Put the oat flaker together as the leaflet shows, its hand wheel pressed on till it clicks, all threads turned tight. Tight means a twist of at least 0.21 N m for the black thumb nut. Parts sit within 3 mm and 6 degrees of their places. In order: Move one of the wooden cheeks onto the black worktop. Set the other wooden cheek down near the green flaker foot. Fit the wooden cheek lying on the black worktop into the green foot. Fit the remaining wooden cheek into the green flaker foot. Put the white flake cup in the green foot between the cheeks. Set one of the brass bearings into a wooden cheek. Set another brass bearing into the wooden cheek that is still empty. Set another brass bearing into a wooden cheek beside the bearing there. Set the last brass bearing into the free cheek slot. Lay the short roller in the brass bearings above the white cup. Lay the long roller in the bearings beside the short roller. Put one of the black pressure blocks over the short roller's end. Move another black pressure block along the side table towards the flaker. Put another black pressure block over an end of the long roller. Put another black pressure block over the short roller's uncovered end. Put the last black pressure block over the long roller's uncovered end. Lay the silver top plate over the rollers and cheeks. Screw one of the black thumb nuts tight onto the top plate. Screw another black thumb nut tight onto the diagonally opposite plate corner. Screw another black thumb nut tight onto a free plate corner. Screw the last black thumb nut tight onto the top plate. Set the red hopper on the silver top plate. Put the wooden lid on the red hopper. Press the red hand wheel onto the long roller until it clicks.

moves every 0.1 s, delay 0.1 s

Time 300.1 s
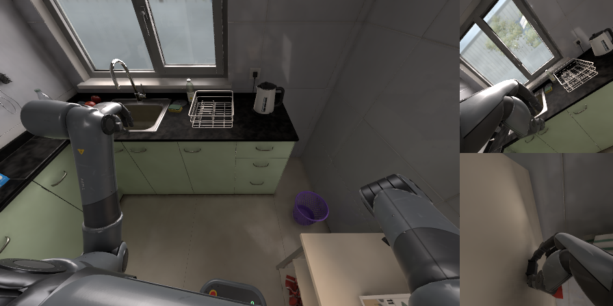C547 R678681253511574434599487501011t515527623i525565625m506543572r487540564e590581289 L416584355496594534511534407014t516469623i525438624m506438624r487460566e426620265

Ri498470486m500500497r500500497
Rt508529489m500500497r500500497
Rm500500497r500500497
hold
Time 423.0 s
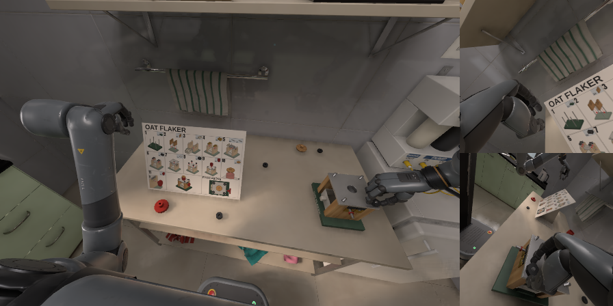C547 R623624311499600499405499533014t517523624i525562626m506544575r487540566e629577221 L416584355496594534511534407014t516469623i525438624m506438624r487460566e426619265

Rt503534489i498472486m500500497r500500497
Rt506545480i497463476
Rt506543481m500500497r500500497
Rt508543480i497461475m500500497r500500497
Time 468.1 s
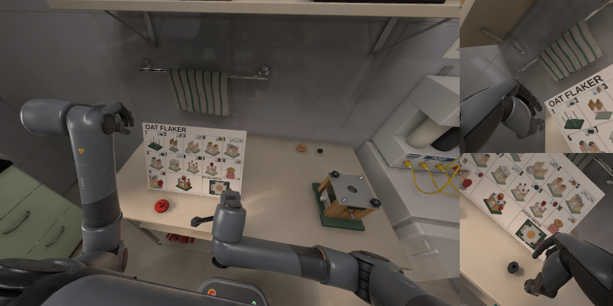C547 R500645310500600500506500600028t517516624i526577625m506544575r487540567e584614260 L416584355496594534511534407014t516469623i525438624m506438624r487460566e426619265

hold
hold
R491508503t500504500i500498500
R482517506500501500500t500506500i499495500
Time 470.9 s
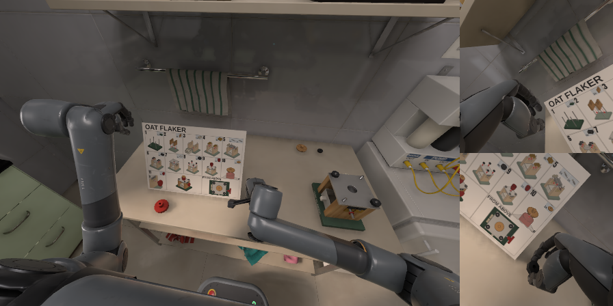C547 R528642324500600500504500600009t516530623i525565624m506545564r487542557e607602253 L416584355496594534511534407014t516469623i525438624m506438624r487460566e426619265

R547484513500499500500e530473485
R548483510500499500500e530469483
R548482506500499500500e529468479
R548481501500499500500e527466476
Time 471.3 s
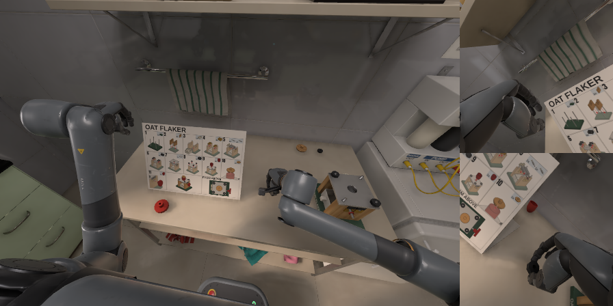C547 R548635329500600500501500600009t516530623i525565624m506545563r486542556e620590246 L416584355496594534511534407014t516469623i525438624m506438624r487460566e426619265

R547480497500498500500
R547480492
R546480488500499500500
R545479484500499500500
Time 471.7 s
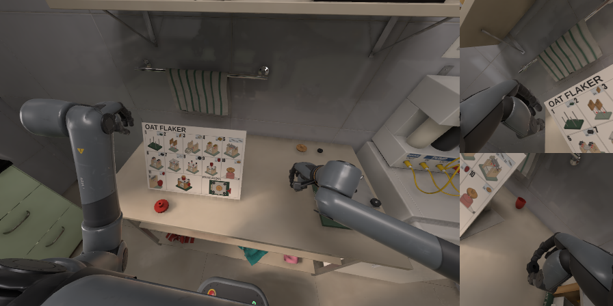C547 R569626328500600500499500600009t516530623i525565624m506545563r486542556e630571232 L416584355496594534511534407014t516469623i525438624m506438624r487460566e426619265

R544479481500498500500
R538481481
R530484485500500499500
R520488490500499499500
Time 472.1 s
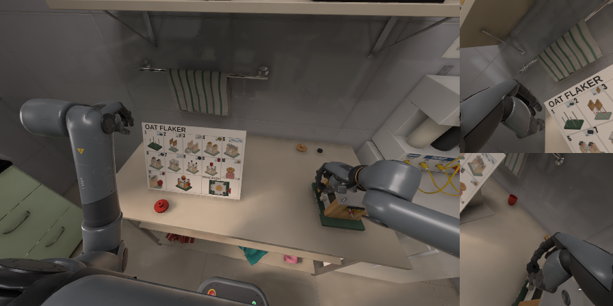C547 R586618320500600501497499600009t516530623i525565624m506545563r486542556e630538221 L416584355496594534511534407014t516469623i525438624m506438624r487460566e425619265

R516491491e468419511
R520491489499498500500e468437506
R527492485e474460495
R529494484e484479488
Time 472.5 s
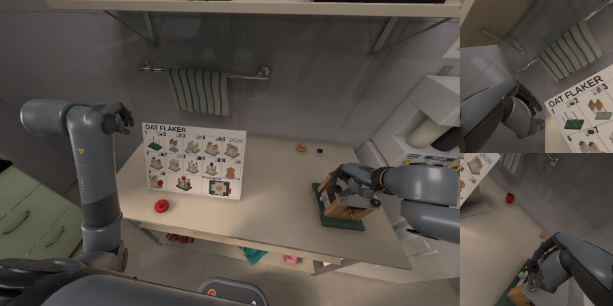C547 R594614315500600500495500600009t516530623i525565624m506545563r486542556e618511222 L416584355496594534511534407014t516469623i525438624m506438624r487460566e426619264

R519503489e497497492
R507509497
hold
R499502501
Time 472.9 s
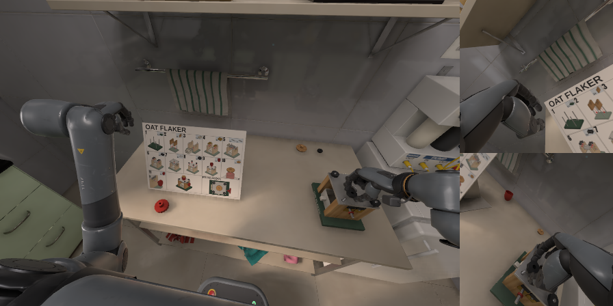C547 R601616312500600500495500600009t516530623i525565624m506545563r486542556e618512220 L416584355496594534511534407014t516469623i525438624m506438624r487460566e425619265

hold
hold
hold
hold
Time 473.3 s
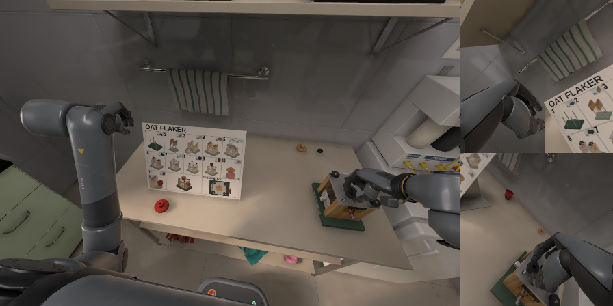C547 R601616312500600500495500600009t516530623i525565624m506545563r486542556e618512220 L416584355496594534511534407014t516469623i525438624m506438624r487460566e426619265

hold
hold
R500505500501501500500
R500511500502502501500t506519494
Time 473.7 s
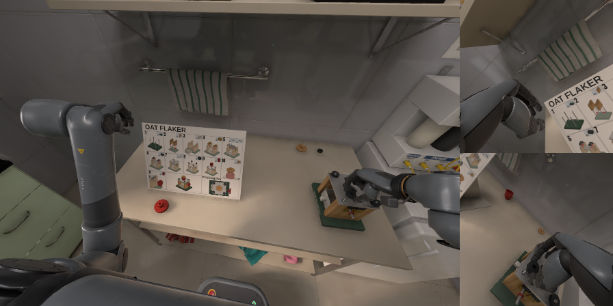C547 R601616312500600500495500600009t516530623i525565624m506545563r486542556e619513220 L416584355496594534511534407014t516469623i525438624m506438624r487460566e426619265

R500509500
hold
hold
hold
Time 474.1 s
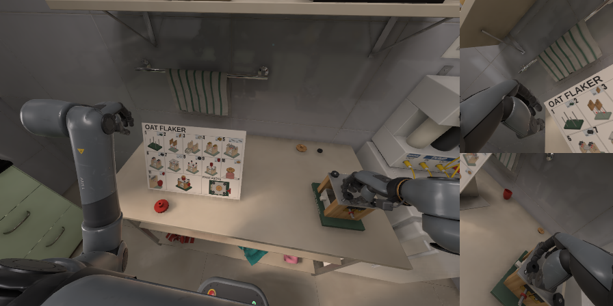C547 R600619313499600501497498600009t517530623i525565624m506545563r486542556e621517219 L416584355496594534511534407014t516469623i525438624m506438624r487460566e425619265

R500500499501500500500
hold
hold
R500502500
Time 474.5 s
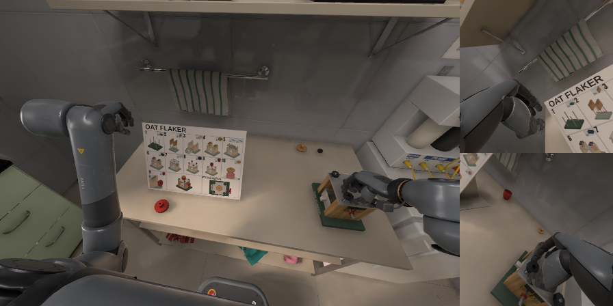C547 R601619312499600502497498600009t517530623i525565624m506545563r486542556e621517219 L416584355496594534511534407014t516469623i525438624m506438624r487460566e426619265

R499503501
R499504500
R500505500
R501506500
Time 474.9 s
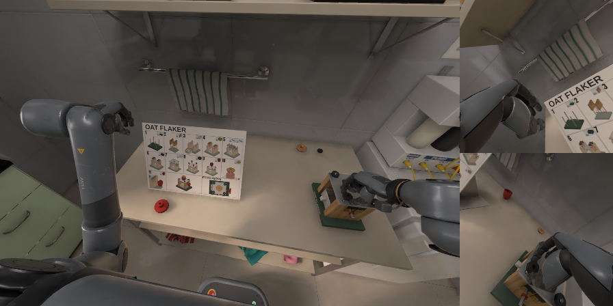C547 R600620312499600502497498600009t517530623i525565624m506545563r486542556e623519219 L416584355496594534511534407014t516469623i525438624m506438624r487460566e426619265

R500500500
hold
hold
R501500500
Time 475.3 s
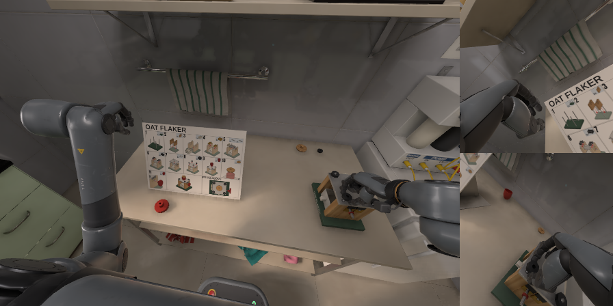C547 R600621313499600502497498600009t518529623i525565624m506545563r486542556e623519219 L416584355496594534511534407014t516469623i525438624m506438624r487460566e426619265

hold
hold
R499501499499500500500t503519494
R498501499499501500500
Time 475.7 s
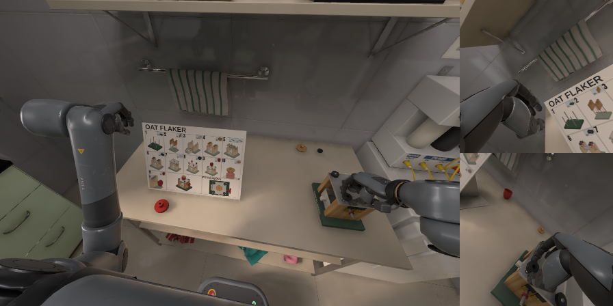C547 R600621313499600502497498600009t518530623i525565624m506545563r486542556e623519219 L416584355496594534511534407014t516469623i525438624m506438624r487460566e426619265

R499501498
R501501498
R503501498
R503501499
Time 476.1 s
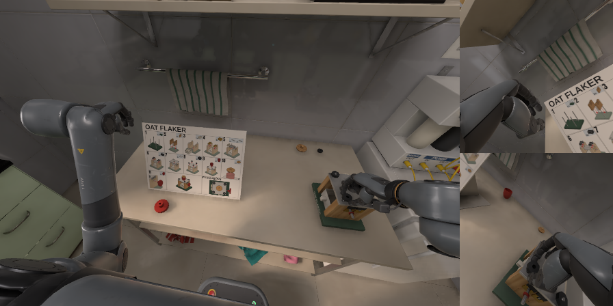C547 R600621312499600502497498600009t516530623i525565624m506545563r486542556e622519219 L416584355496594534511534407014t516469623i525438624m506438624r487460566e426619265

R503501500
R503501501
R503501502
R501501503
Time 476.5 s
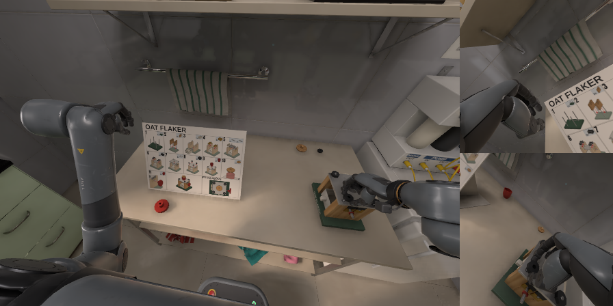C547 R601621312499600502498498600009t516530623i525565624m506545563r486542556e622519219 L416584355496594534511534407014t516469623i525438624m506438624r487460566e426619265

R500501503
R499501503
R498500502
R497500501
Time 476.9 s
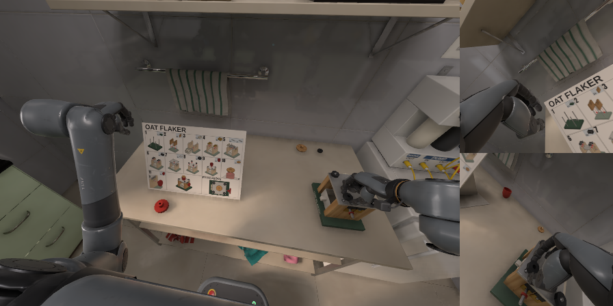C547 R601621313499600501498499600009t516529623i525565624m506545563r486542556e623519219 L416584355496594534511534407014t516469623i525438624m506438624r487460566e426619265

R497500500
R497500499
R498500498
hold
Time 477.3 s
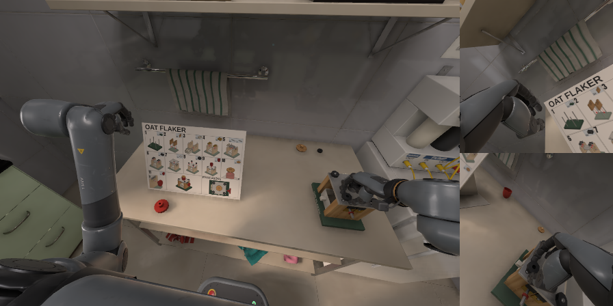C547 R600621313499600501498499600009t516530623i525565624m506545563r486542556e623519219 L416584355496594534511534407014t516469623i525438624m506438624r487460566e425619265

R500499499
R501499499
R501500500
R501500500
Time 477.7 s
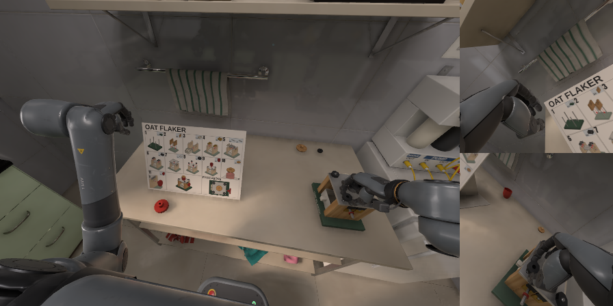C547 R600621312499600502497498600009t516530623i525565624m506545563r486542556e623519219 L416584355496594534511534407014t516469623i525438624m506438624r487460566e426619265

hold
hold
hold
R500501500
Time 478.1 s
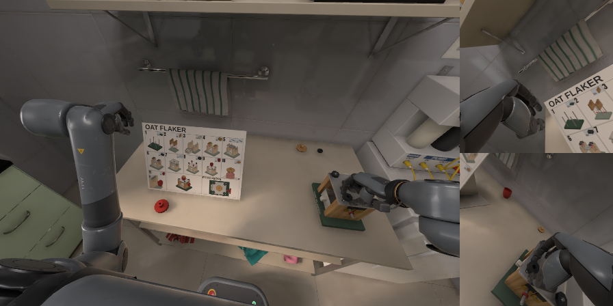C547 R601621313499600501497498600009t516530623i525565624m506545563r486542556e623519219 L416584355496594534511534407014t516469623i525438624m506438624r487460566e426619265

R500502500
R500504500
R500505500
R500505500
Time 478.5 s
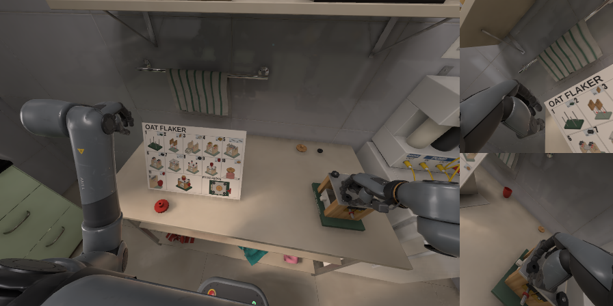C547 R601622313499600501498498600009t516530623i525565624m506545563r486542556e624521219 L416584355496594534511534407014t516469623i525438624m506438624r487460566e426619265

R500505499
R500505499
R499505500
R500499499
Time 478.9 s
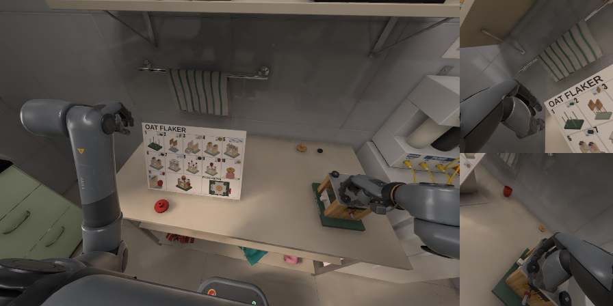C547 R601624313499600502497498600009t516530623i525565624m506545563r486542556e625523219 L416584355496594534511534407014t516469623i525438624m506438624r487460566e426619265

hold
hold
hold
hold
hold
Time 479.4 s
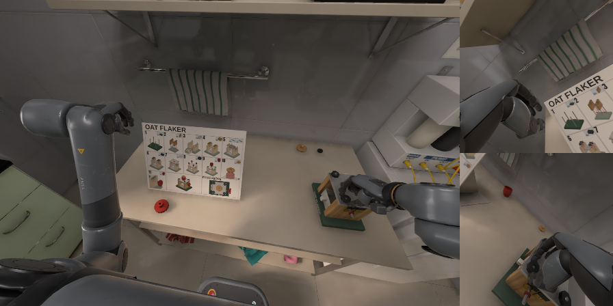C547 R601624313499600502498498600009t516530623i525565624m506545563r486542556e624522219 L416584355496594534511534407014t516469623i525438624m506438624r487460566e426619265

R499499500t504513496i499486495
R500499500t501504499i499496499
R505498501t500499500i500501500
R509498504t500499500i500501500
R508499511500500499500t500499500i500501500
R502500514
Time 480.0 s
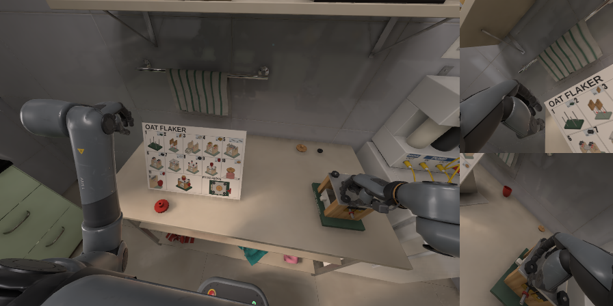C547 R603623315499600501497499600013t516526624i525567625m506545563r486542556e625523220 L416584355496594534511534407014t516469623i525438624m506438624r487460566e426619265

R493500507i500499500
R486500499t501505499
R481499497t503506499
R479499496t506507499
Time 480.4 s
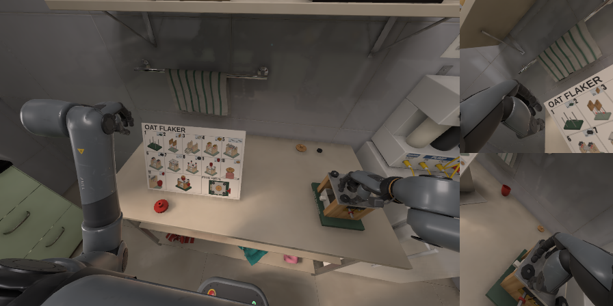C547 R600624316500600501497499600017t511522623i525566625m506545563r486542556e625525221 L416584355496594534511534407014t516469623i525438624m506438624r487460566e425619265

R488499487t508510499 L497501500
R502500477t506511498
R512500483t502503499m500499502r500499502 L500500500
R516500496t499497501i500501500m500499505r500499504 L502499500
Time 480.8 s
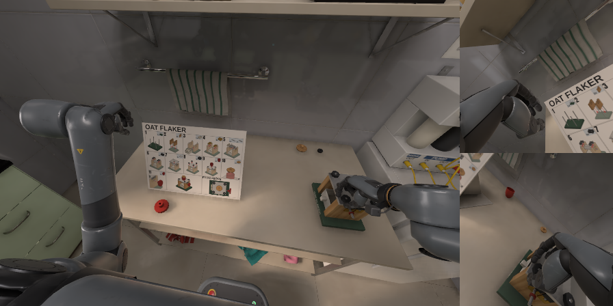C547 R598623309500600502497498600010t518531622i526569625m506545563r486542556e623519218 L416584355496594534511534407014t516469623i525438624m506438624r487460566e426619264

R521501502t498495501i500496499r500499504
R524502504t498496501
R513502513i499489498 L504499500
R498501523i499489498
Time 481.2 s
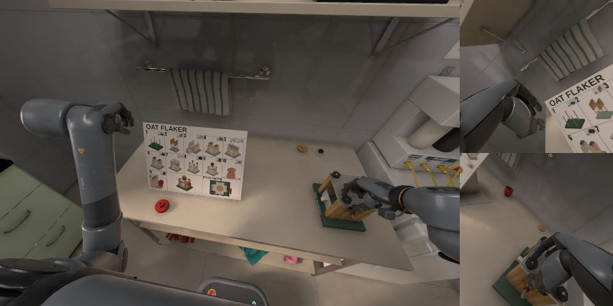C547 R605623311500600501497499600015t517527623i526571625m506544568r487541561e623520219 L416584355496594534511534407014t516469623i525438624m506438624r487460566e426619265

R488500516t500499500i500496499m500500501r500500501
R483499504i500501501m500500504r500499503 L497501500
R480499498i500503501
R480499497t506505500m500500502 L498500499
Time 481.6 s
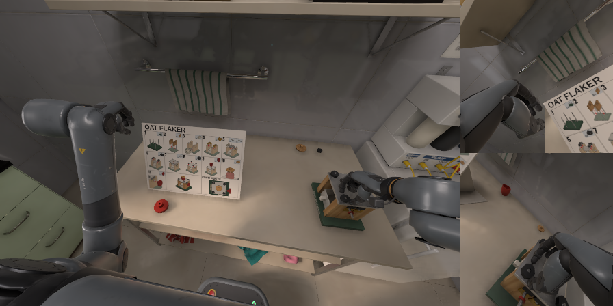C547 R600624316500600501497499600018t512520624i525565624m506544570r487541563e625524222 L416584355496594534511534407014t516469623i525438624m506438624r487460566e425619265

R489499488 L498500499
R501499477t505508499
R511500482t501503500m500500501r500500501
R515500495t499500500i500501500m500500502r500500502
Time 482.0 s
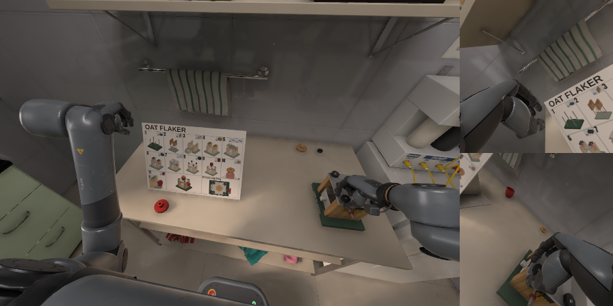C547 R598623309500600502497498600013t518527623i526569625m506544571r487540564e622518219 L416584355496594534511534407014t516469623i525438624m506438624r487460566e426619264

R521501501t499498500i500496499 L502499500
R524502503
R516502511i499489498 L504499501
R502501520i499488498
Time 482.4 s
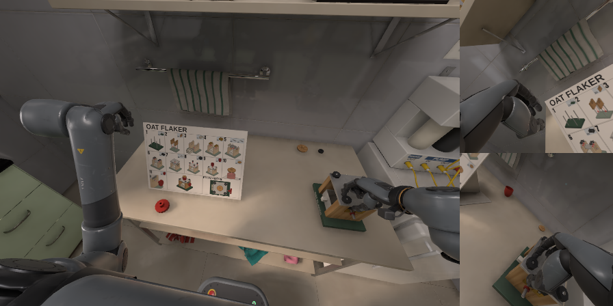C547 R605624310500600501497499600017t517525623i526573625m506544573r487540565e623519219 L416584355496594534511534407014t516469623i525438624m506438624r487460566e426619265

R491500519
R485499508i500501500m500500501r500500501 L498501500
R482499500i500503501 L498501500
R480499498t504504500 L499500499
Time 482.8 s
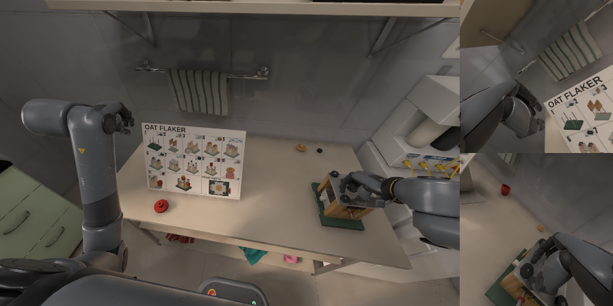C547 R601624316500600501497499600017t513521624i525565624m506544574r487540566e624522223 L416584355496594534511534407014t516469623i525438624m506438624r487460566e426619265

R483499494t505507500i500502501 L498500499
R494499483t505508500
R506500478e489480491
R513500487t499500500
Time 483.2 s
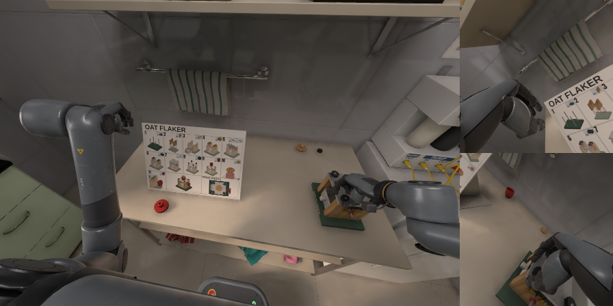C547 R597624311500600502497498600013t518526624i525568625m506544574r487540566e622518220 L416584355496594534511534407014t516469623i525438624m506438624r487460566e426619264

R517501498 L502499500
R522501502i500495499
R523502505i499492498
R511502513t500499500i499488498
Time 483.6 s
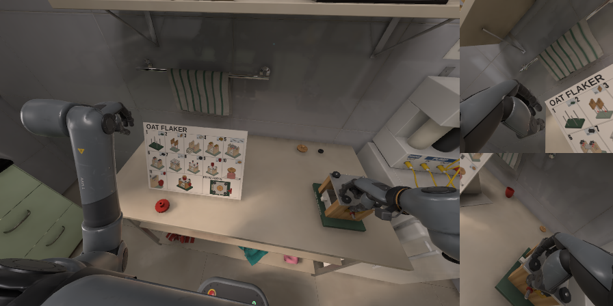C547 R604623310500600502497498600017t517526624i526575626m506544574r487540566e622517220 L417584355496594534511534407014t516469623i525438624m506438624r487460566e426619265

R498500522i499490498 L502499499
R488499516i500497500
R483500504i500502501m500500501 L497501500
R481499498
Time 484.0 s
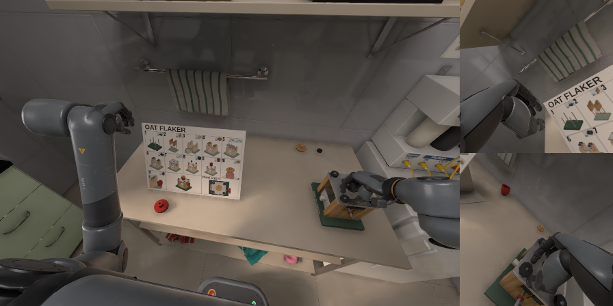C547 R602624316500600501498499600016t513522624i525565624m506544574r487540566e623519225 L417584355496594534511534407014t516469623i525438624m506438624r487460566e426619265

R479499497t505505500i500502500
R487499490t506507500e498496497 L498500500
R499500479t505508499i500501500e493488489 L498501501
R509500480t502503499e493489487
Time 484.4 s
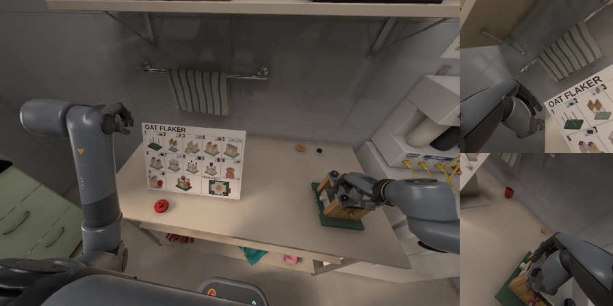C547 R597624312500600501497499600014t517525624i525567625m506544575r487540566e622517223 L416584355496594534511534407014t516469623i525438624m506438624r487460566e426619265

R514500492t499500500e497496494 L501499499
R519500501 L502499500
R524501503t499498500i500494499
R519502508i499490498 L504499500
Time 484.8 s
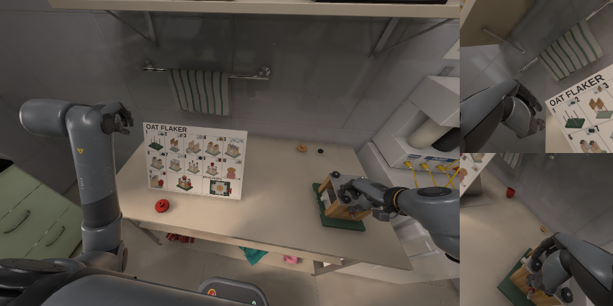C547 R602623310500600502497498600018t517526624i526576626m506544575r487540566e622516221 L416584355496594534511534407014t516469623i525438624m506438624r487460566e426619265

R506501518i499488498 L503498499
R493500521i499492498 L501499499
R485500511i500499500 L498501500
R482499501i500503501 L497501500
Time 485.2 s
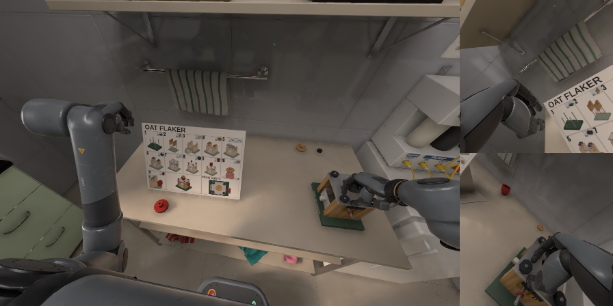C547 R603624316500600501497499600015t515522623i525564624m506544575r487540566e621517227 L417584355496594534511534407014t516469623i525438624m506438624r487460566e425619265

R480499497t503504500
R483499493t505507500 L498500499
R494500482t505508500e497494489
R506500478t503506500e495492484
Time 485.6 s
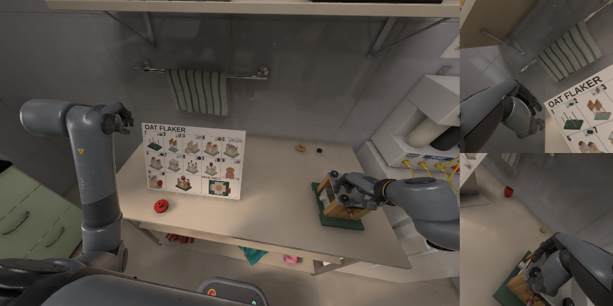C547 R597624314500600501497499600015t516524624i525567625m506544575r487540566e621516226 L416584355496594534511534407014t516469623i525438624m506438624r487460566e425619265

R513500488t500501500
R517500499t499498500 L502499500
R522501502
R523502501i499491498 L504499501
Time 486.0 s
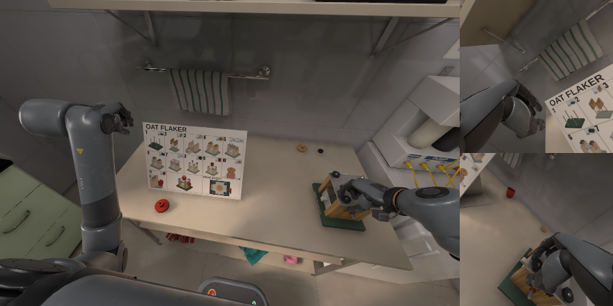C547 R602623310499600502497498600018t517526624i526576626m506544575r487540566e622516222 L416584355496594534511534407014t516469623i525438624m506438624r487460566e426619265

R514502498i499488498
R505500497i499489498
Ri499490498
R498499500
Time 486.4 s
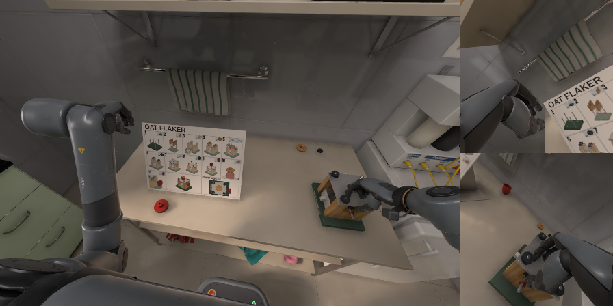C547 R606624310500600502497498600015t517525624i526569625m506544575r487540566e620516221 L416584355496594534511534407014t516469623i525438624m506438624r487460566e425619265

R497500500 L498500499
hold
R496499503
R491499516
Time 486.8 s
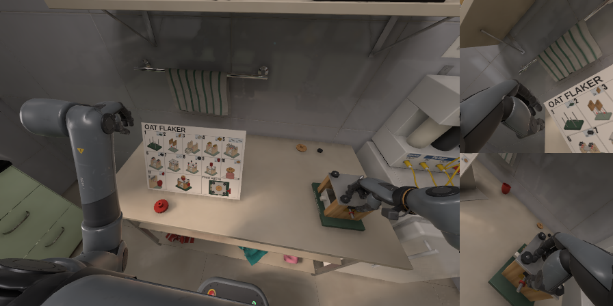C547 R606624310500600502498498600014t517525624i525567625m506544575r487540566e621516222 L416584355496594534511534407014t516469623i525438624m506438624r487460566e425619265

R486500522
R484500513 L498501501
R485499501i500503501
R484499497t503504500i501505502
